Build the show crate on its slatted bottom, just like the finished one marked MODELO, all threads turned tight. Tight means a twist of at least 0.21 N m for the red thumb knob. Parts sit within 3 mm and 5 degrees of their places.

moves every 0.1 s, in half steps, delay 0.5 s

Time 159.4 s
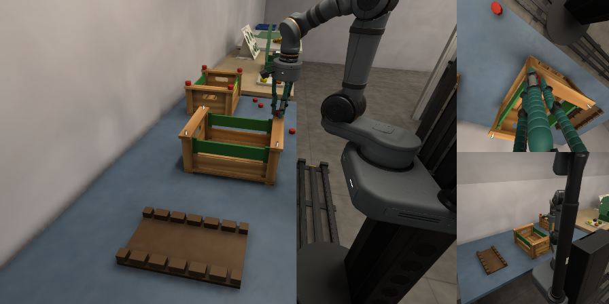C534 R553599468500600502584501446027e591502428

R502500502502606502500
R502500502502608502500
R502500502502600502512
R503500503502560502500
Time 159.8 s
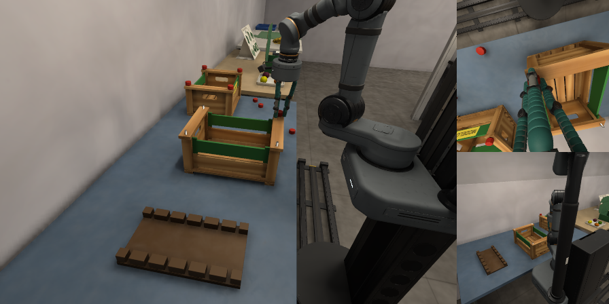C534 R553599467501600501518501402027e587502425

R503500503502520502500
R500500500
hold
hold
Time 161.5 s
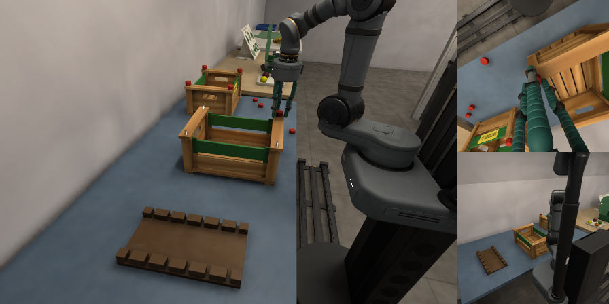C534 R553599468501600503526503404039e587502425

R500500500500392500500
R502500500500392500500
R500500500500390498500
R498500500500392498500
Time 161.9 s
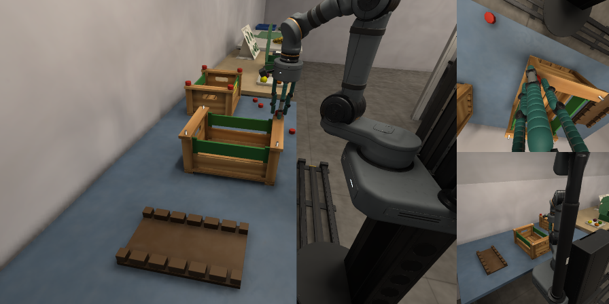C534 R553599468499600503589502455039e592502427

R500500500500392498500
R500500500500392498500
R500500498500392498500
R500500498500390500500
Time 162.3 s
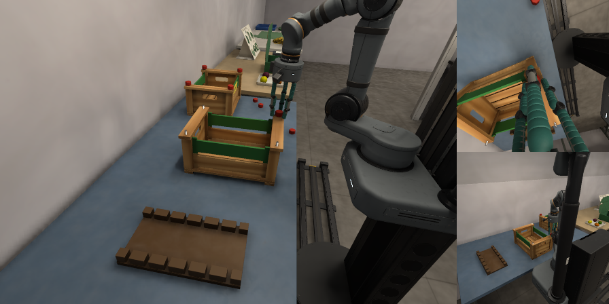C534 R553599468498600502593501536040e596502432

R500500500500390500500
R500500500500392498500
R500502500500392498500
R498500500500392498500
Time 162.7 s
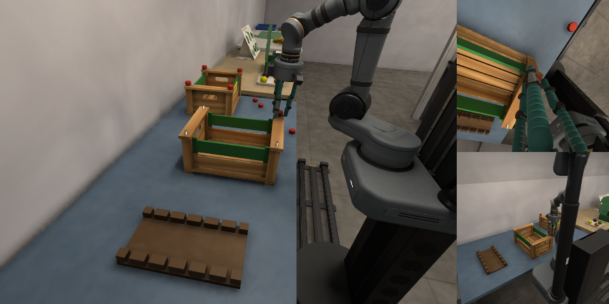C534 R553599468498600501536500593040e598502436

R500500500502392498500
R500500500502390498500
R500500500500390498500
R500500500500392498500
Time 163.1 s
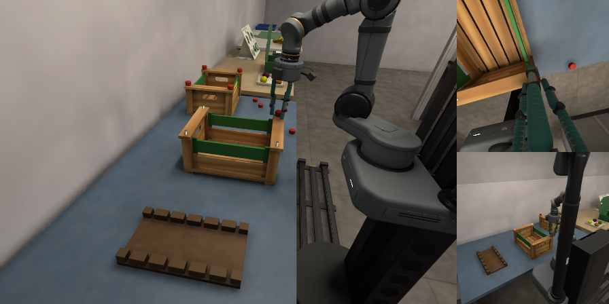C534 R553599468498600500464500593039e600502439

R500500502500400500500
R502500500500438500500
R500500500500478500500
R500500500
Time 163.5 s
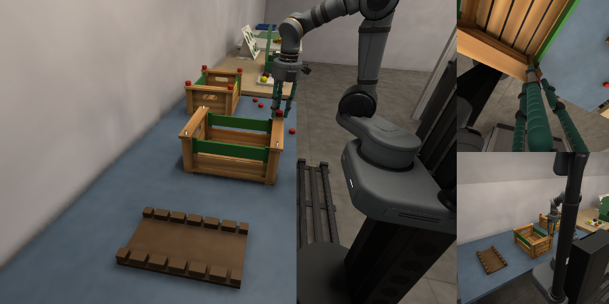C534 R553599468500600500407500537039e600503441

R500500500500502500460
hold
hold
hold
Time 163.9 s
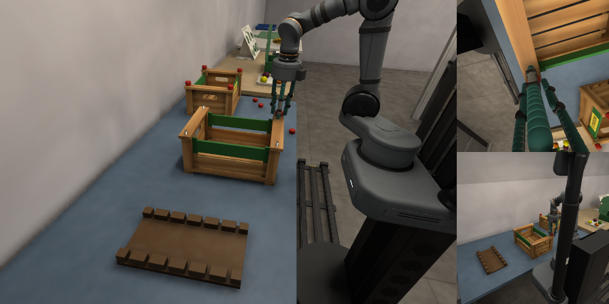C534 R553599468501600500405501470039e601503443

hold
hold
hold
hold
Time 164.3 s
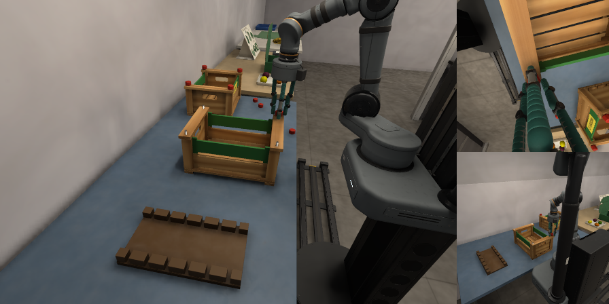C534 R553599468501600500405501469032e601503443

R500500500500506500500
R500500500500546500500
R500500500500588502500
R500500500500606502500
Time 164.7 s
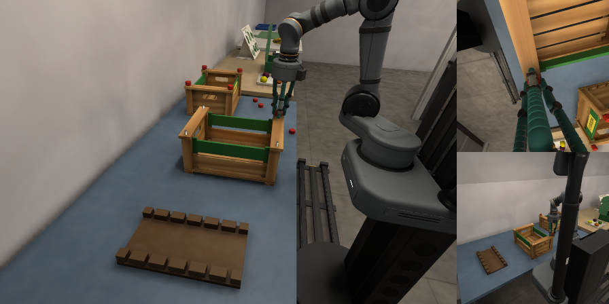C534 R553599468501600500405501469028e601503443

R500500500500608502500
R500500500497608503500
R500500500499608504500
R500500500499608504500
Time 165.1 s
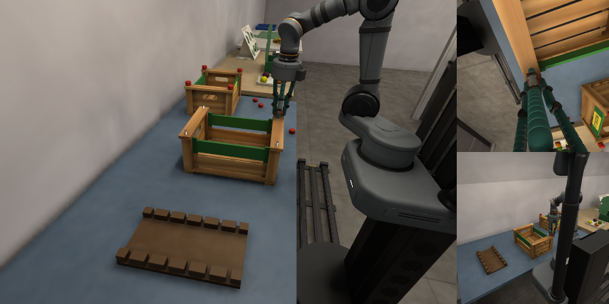C534 R553599468501600500401501483027e600503442

R500500502499610504500
R500500502499610506500e504498491
R500500502499608506500
R500500502499608506500
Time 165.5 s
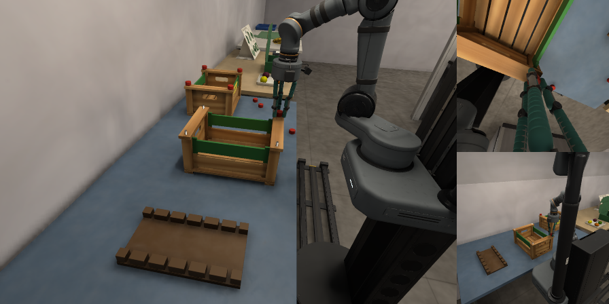C534 R553599468500600500420500561027e599502440

R500500502501610506500
R500500502501610506500
R500500502501608506500
R500500502501608506500
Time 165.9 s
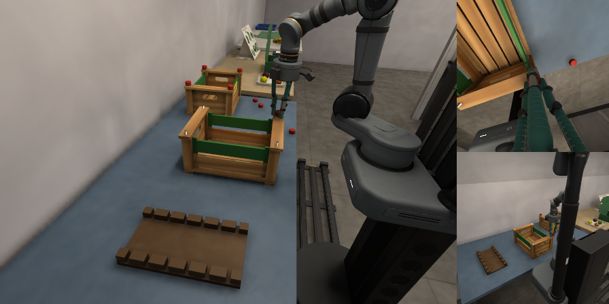C534 R553599468500600500492500600027e598502438

R500500502501608504500
R500500502501608504500
R500500502503608505500
R502500502503610505500
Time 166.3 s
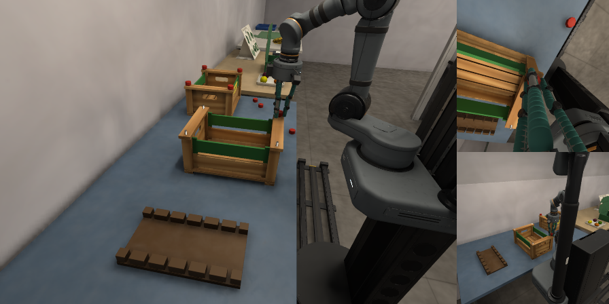C534 R553599468499600501568500573027e596502434

R502500502501608504500e492500482
R502500502502608502500
R502500502502608502500
R502500502502608502500
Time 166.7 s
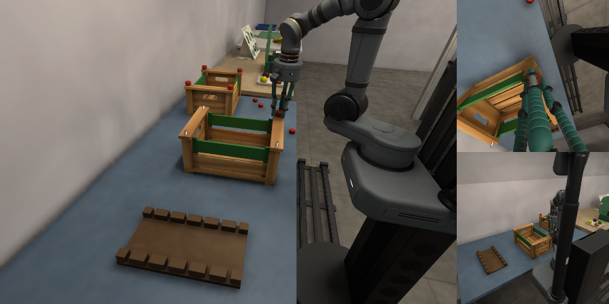C534 R553599468499600501600501499027e593502430

R502500502501610504500
R502500502501610504500
R502500502502608502500
R502500502502608502500
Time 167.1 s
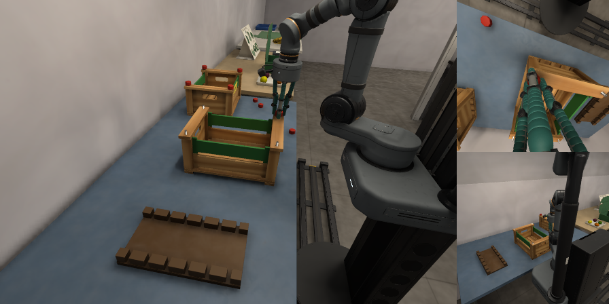C534 R553599468501600502558501419027e588502426

R502500502502602502512
R502500502502562502500e501500496
R502500502502520502500
hold
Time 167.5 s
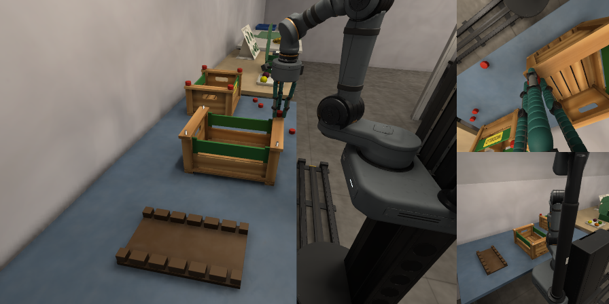C534 R553599467501600501478501402027e583502423

hold
hold
R500500500500500500500
hold
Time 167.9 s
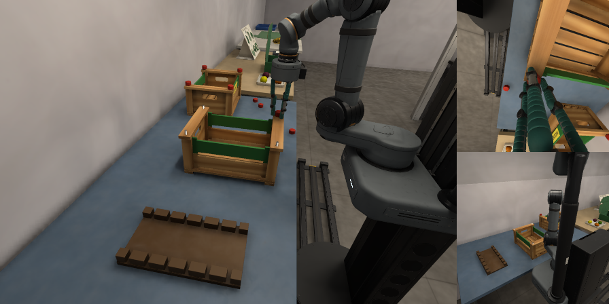C534 R553600468501600501428502431038e582502423

hold
R500500500500454500500
R500500500500408498500
R500500500500392498500
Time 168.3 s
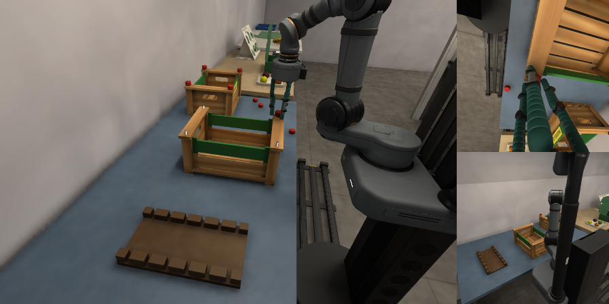C534 R553599468501600501428501431039e582502423

R500500500502390498500
R500500500502390498500
R500500500500392498500
R500500500500392498500
R500500500500392500500e527500518
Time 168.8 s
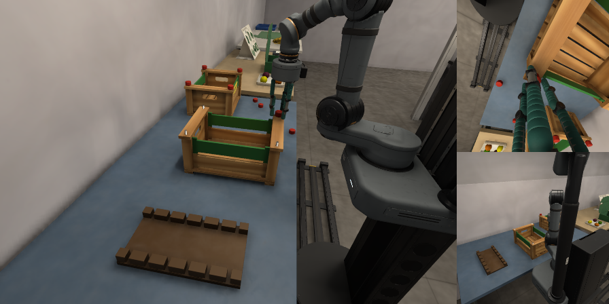C534 R553599468501600502455502411039e584502423

R500500500500392500500
R500500500500392498500
R498500500500390498500
R498500500500390498500
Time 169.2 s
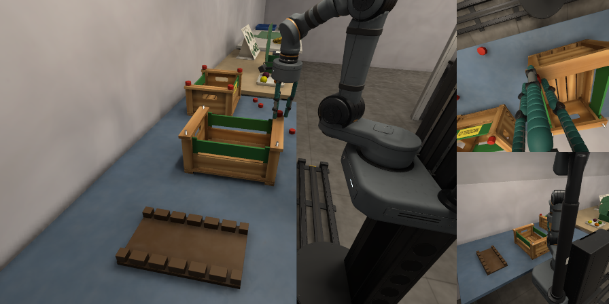C534 R553600468500600503546503411039e588502425

R500500500500392498500
R500500500500392498500
R500500500500392500500
R500500500500392500500
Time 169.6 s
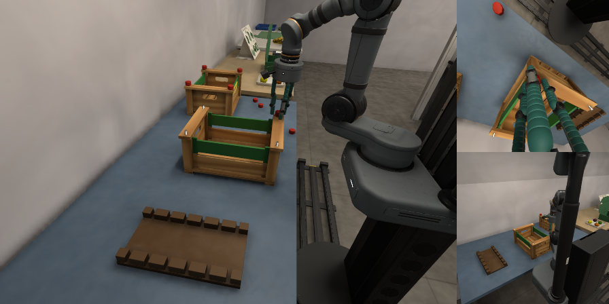C534 R553600468499600503597502474039e593502429

R500500500500390498500
R500500500500392498500
R500500500500392498500
R500500498500392498500
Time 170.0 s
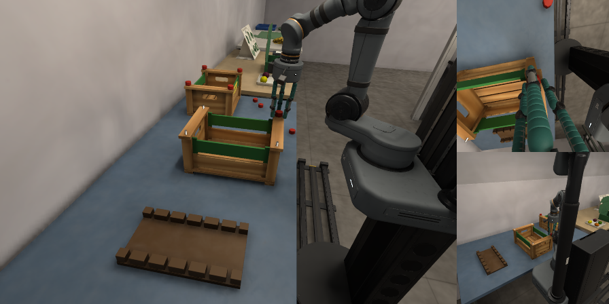C534 R553600468498600503589501545039e596502432

R500500498500392498500
R500502500500392498500
R500500502502390498500
R500500500500390498500
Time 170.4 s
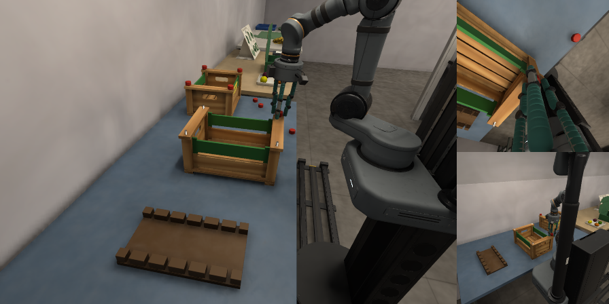C534 R553600468498600501526500597039e598502436

R500500498500392498500
R500500500500392500500
R502500500500392500500
R502500500502400498500
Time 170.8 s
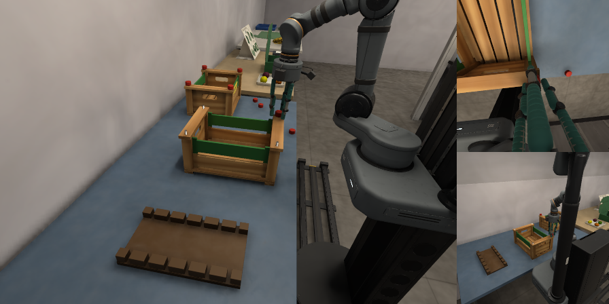C534 R553600468499600500438500578039e599502440

R500500500502436498500
R498500500500478500500
hold
R500500502500502500460
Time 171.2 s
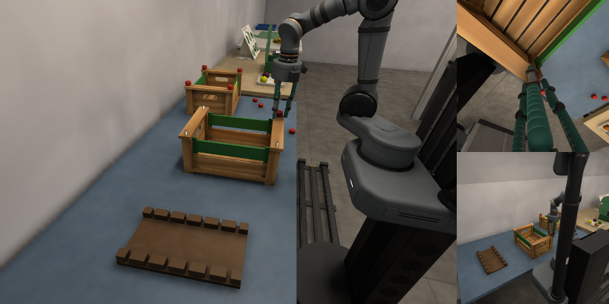C534 R553600468500600500401500517039e600503442

hold
hold
hold
hold
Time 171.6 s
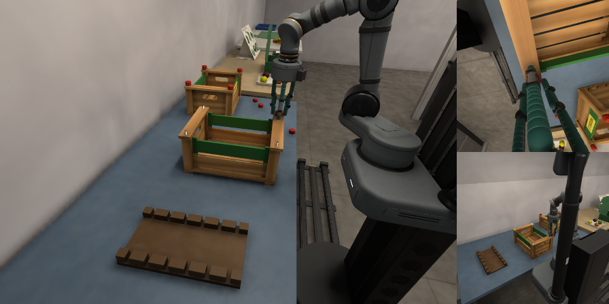C534 R553600468501600500405501468039e600503443

R500500500
hold
hold
R500500500500506500500
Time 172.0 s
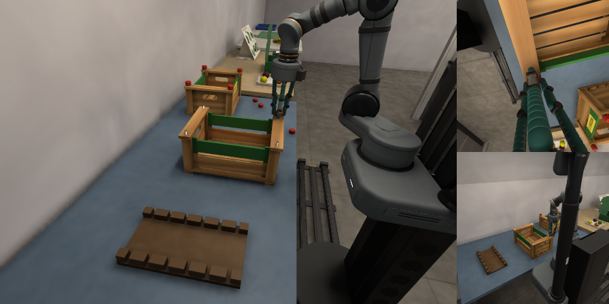C534 R553600468501600500405501469029e600503443

R500500500500546502500
R500500500500588502500
R500500500498606502500
R500500500497608503500
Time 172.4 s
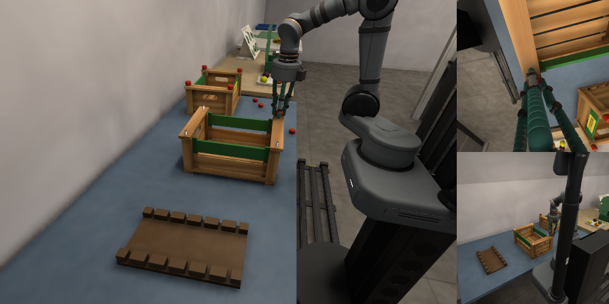C534 R553600468501600500405501469028e600503443

R500500500499610504500
R500500500499610504500e505500495
R500500500499608506500
R500500500499608506500
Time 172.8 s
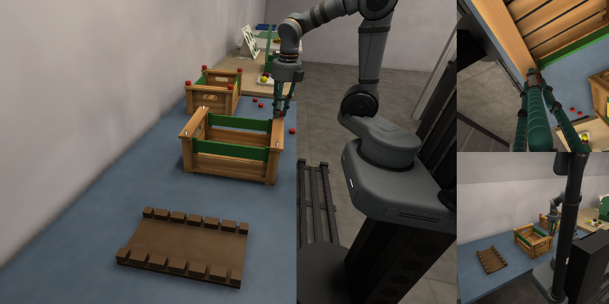C534 R553600468501600500400501502027e600503442

R500500500499610506500
R500500500499608506500
R500500502499608506500
R500500502499610506500
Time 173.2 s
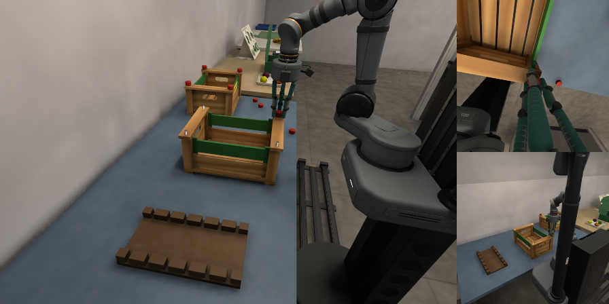C534 R553600468500600500443500582027e599502440

R500500502501610506500
R500500502501608504500
R500500502501608504500
R500500502501610504500
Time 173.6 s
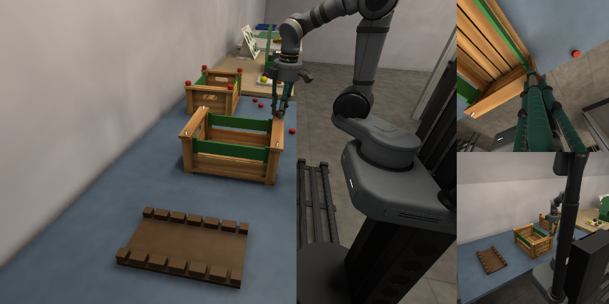C534 R553600468499600500512500599027e598502437

R500500502501608506500
R500500502501608504500
R500500502501608504500
R502500502501608504500
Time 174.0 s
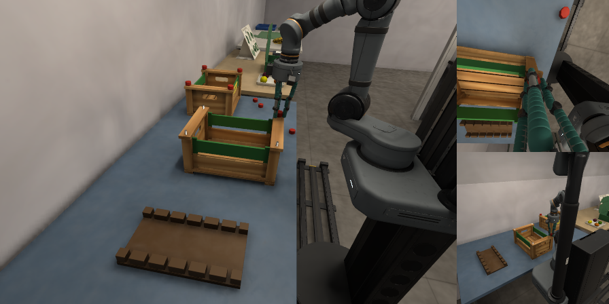C534 R553600468499600501582500558027e596502434

R502500502501610504500
R502500502501610504500e489500485
R502500502502608502500
R502500502502608502500
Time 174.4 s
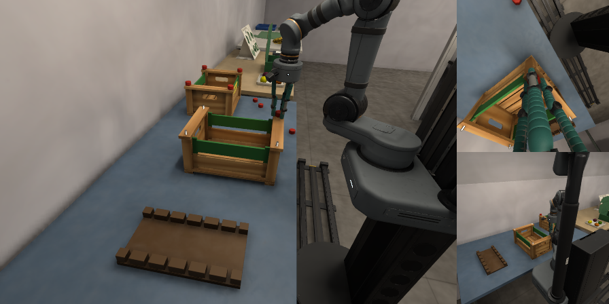C534 R553600468500600502595501468027e591502428

R502500502501610504500
R502500502501608504500
R502500502502608502500
R502500502502602502512
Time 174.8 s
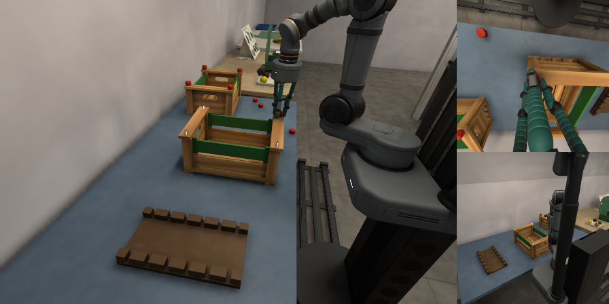C534 R553600468501600502549501413027e588502426

R502500502502564502500
hold
hold
hold
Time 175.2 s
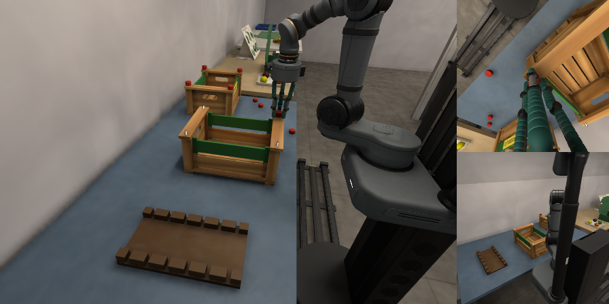C534 R553600468501600501469501405027e584502424

hold
R500500500500500500500
hold
hold
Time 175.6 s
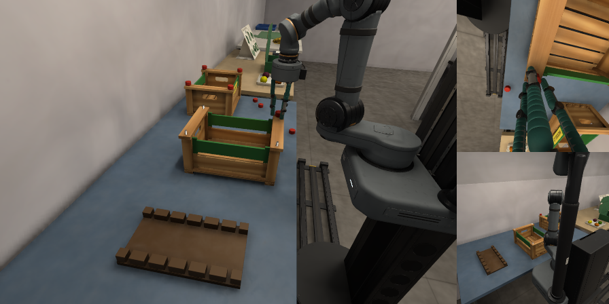C534 R553600468501600501427501431039e582502422

R500500500500454500500
R500500500500410498500e521498509
R500500500502396498500
R500500500500394498500
R500500498500394498500
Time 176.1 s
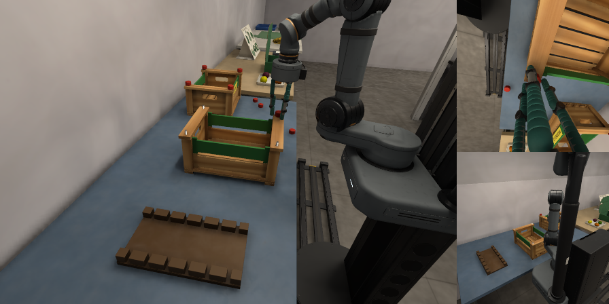C534 R553600468501600501428501431040e582502422

R500500500500394500500
R500500500500394500500
R500500502500394498500
R500500500500394498500
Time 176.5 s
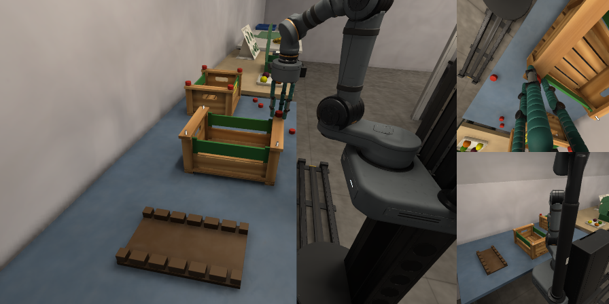C534 R553600468501600503484503401039e586502424

R500502500500394498500
R502502500500394498500
R502502500500394498500e524500523
R502502500500394498500
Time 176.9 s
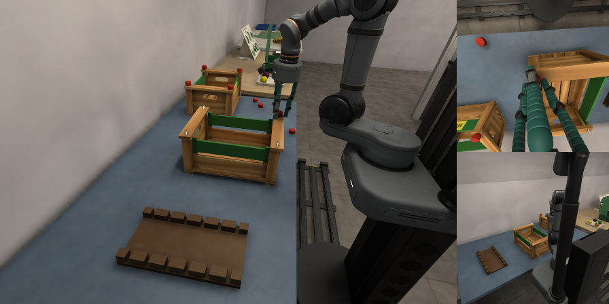C534 R553600468499600503552503415039e589502425

R502502500500394500500
R500500502500394500500
R500500502502394498500
R498500500502394498500
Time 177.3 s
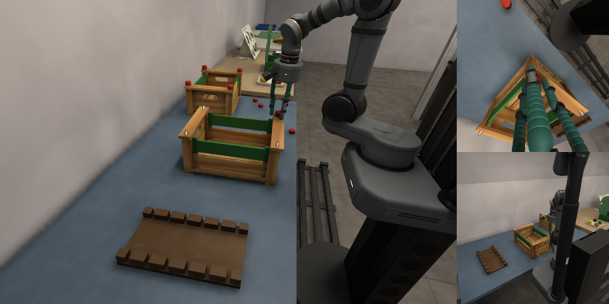C534 R553600468499600503599502490040e594502430

R498500500500394498500
R500500500500394498500
R500500500500394500500
R500500498500394500500
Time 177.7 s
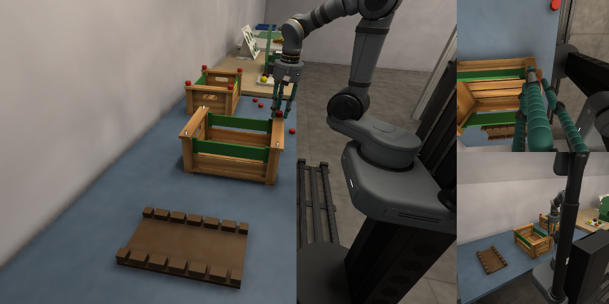C534 R553600468498600502582501557040e597502433

R500500498500394498500
R500500500500394498500
R500500502500402498500
R500500500500440500500
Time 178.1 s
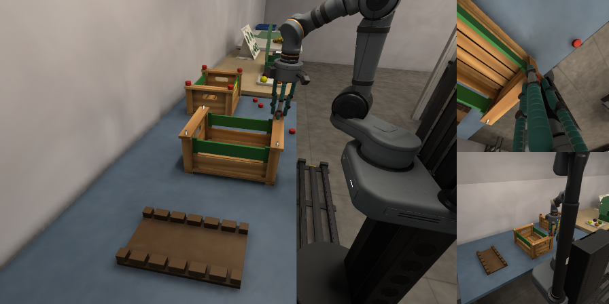C534 R553600468498600501515499599040e599502437

R500500500500480500500
hold
R500500500500500500486
hold
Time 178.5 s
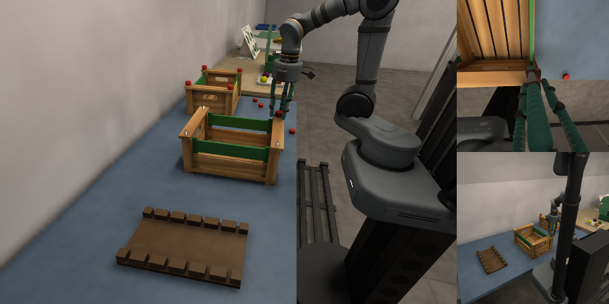C534 R553600468499600499439500579039e600502440

hold
hold
hold
hold
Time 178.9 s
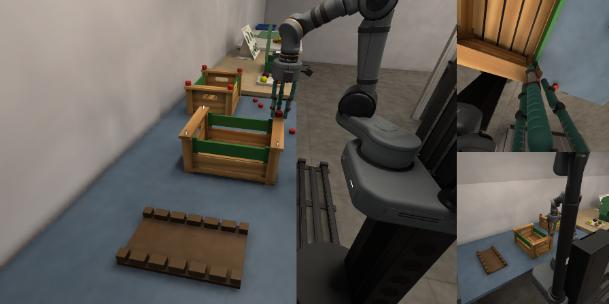C534 R553600468499600499420500560040e600503441

R498500500500546500496
R498500500500594502500
R498500500500608502500
R498500500500608502500
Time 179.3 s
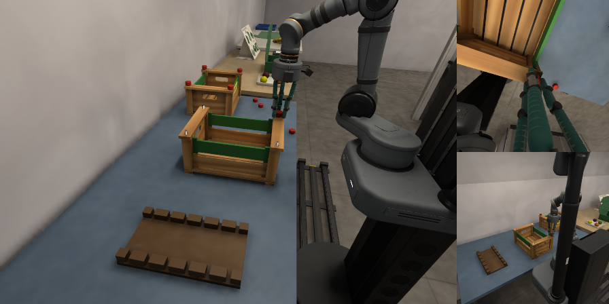C534 R553600468499600499420500559028e600503441

R498500500499610504500
R500500502499610504500
R500500502499608504500
R500500502499608504500
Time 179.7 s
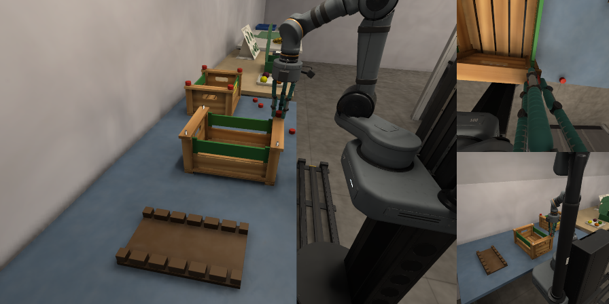C534 R553600468499600500445500583028e599502440

R500500502499608504500e497500487
R500500502499610504500
R500500502499610504500
R500500502500610502500
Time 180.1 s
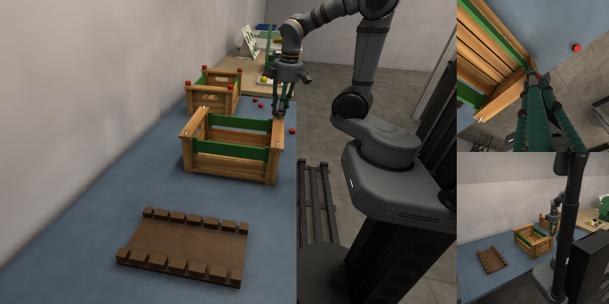C534 R553600468499600501535500594028e597502435

R500502502500612502500
R500502502500606502500
R500502502502568502500
R500502502502530502500
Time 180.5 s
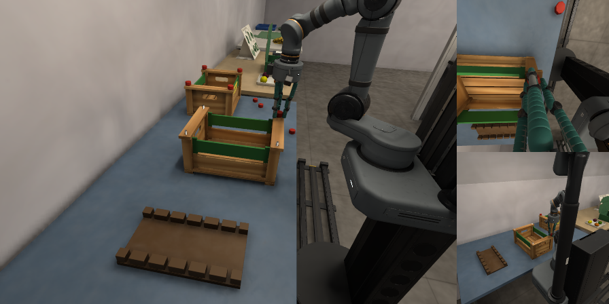C534 R553600468498600501588501548029e596502433

hold
hold
R500502502502502500511
hold
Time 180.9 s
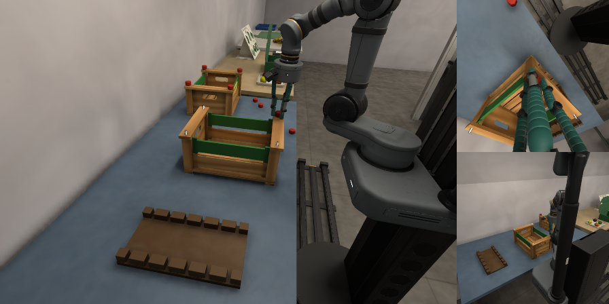C534 R553600468499600502594501467029e592502429

hold
R500502500
R500502498500500500500
hold
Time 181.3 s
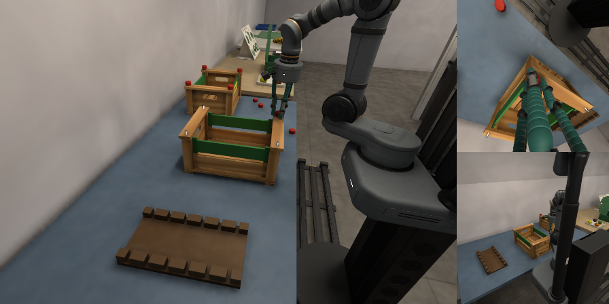C534 R553600468499600503592502460029e592502428

R500488498500500500510
R500462500
R508446510
R521444525500498500500
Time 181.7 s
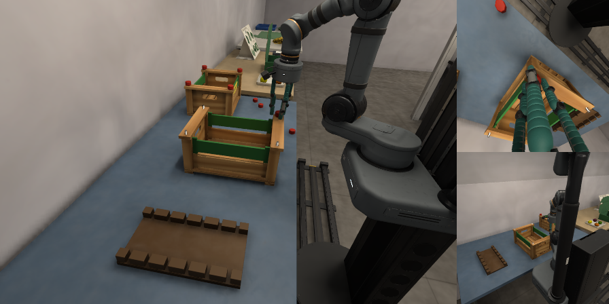C534 R553600468499600503591502460040e592502428

R534468544498496500500
R546508561
R552538571498496498500
R551552568
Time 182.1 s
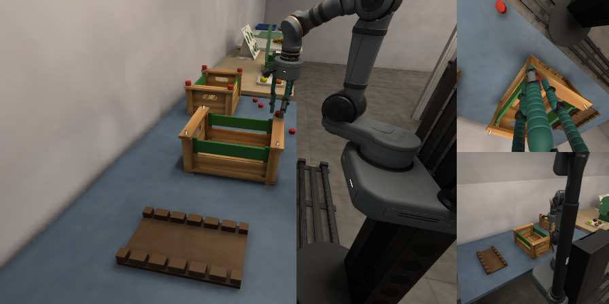C534 R553596468499600503591502459044e593502427

R550556564500498500500
R548558563502496500500
R546560561502496500500
R545564559
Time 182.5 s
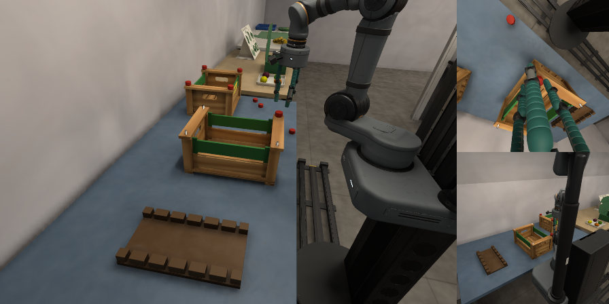C534 R561591479499600502592502461050e596502434

R542568554502498500500
R539574549502496498500
R529572537502496498500
R516564522
